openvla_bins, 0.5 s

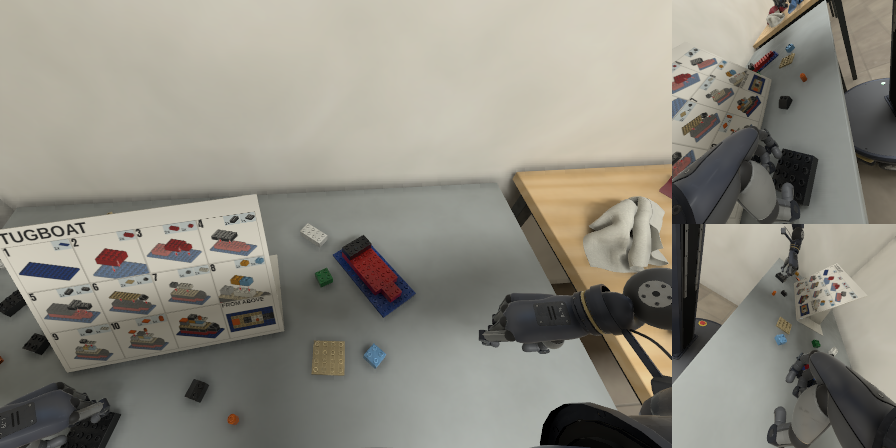R 291 208 537, 0 60 80, -99 -11 9, 22, tips 17 21 106, 17 72 107, 6 43 74, -10 40 66, -21 39 59. L -428 347 535, 0 61 80, -80 47 -36, 23, tips 16 -21 107, 16 -73 108, 6 -43 74, -9 -40 66, -21 -39 60. Base. Camera 666, 0 -61 -79

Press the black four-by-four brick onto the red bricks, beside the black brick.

128 128 128 128 128 128 60 128 128 128 128 128 128 128 128 128 128 128 128 128 128 128 130 134 135 128 128 128 60 128 128 128 128 128 128 128 128 128 128 128 128 128 128 128 128 128 128
